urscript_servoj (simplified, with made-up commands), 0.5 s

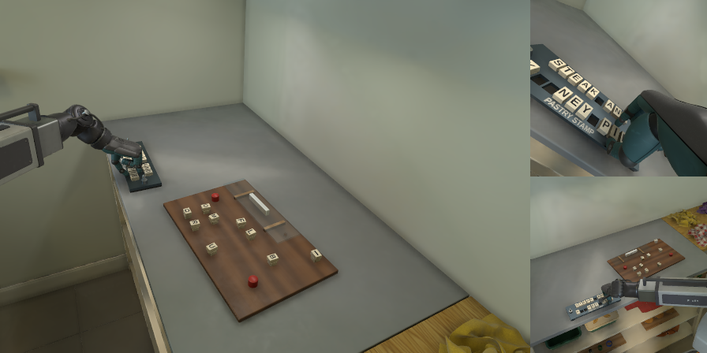R joints -35 83 57 -37 -61 63, 610 278 29, 6 -4 -100, 95 -29 7, 6, tips 16 28 121, 16 67 123, 7 33 70, -8 28 65, -17 31 57. Torso joints 631. Base. Camera 216 -673 654, 60 59 -54, 72 -69 6
servoj([-0.6036, 1.4418, 0.057, -0.6408, -1.0604, 1.1062])
rq_move(237)
set_thumb([0.016, 0.028, 0.121])
set_index([0.016, 0.067, 0.123])
set_middle([0.007, 0.033, 0.070])
set_ring([-0.008, 0.028, 0.065])
set_little([-0.017, 0.031, 0.057])
set_torso([0.631])
set_base([0.000, 0.000, 0.0000])

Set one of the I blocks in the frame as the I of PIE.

servoj([-0.5948, 1.4663, 0.054, -0.6282, -1.0697, 1.0737])
rq_move(215)
set_thumb([0.016, 0.021, 0.122])
set_index([0.016, 0.070, 0.123])
set_middle([0.007, 0.033, 0.071])
set_ring([-0.008, 0.028, 0.066])
set_little([-0.016, 0.031, 0.058])
